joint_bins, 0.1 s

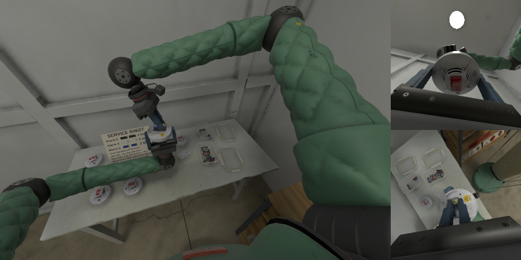R joints 111 24 -102 118 112 -98 20, 566 -11 422, -13 -34 -93, -94 34 1, 13. L joints 58 30 -96 110 -124 -100 -84, 568 0 378, 0 -1 100, 0 -100 -1, 99. Torso joints 753. Base. Head -17 42. Camera 144 -24 758, 70 -22 -68, -29 -96 0

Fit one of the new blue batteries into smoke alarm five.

127 128 127 128 127 129 128 0 128 128 128 128 128 128 128 207 128 128 128 128 128 128
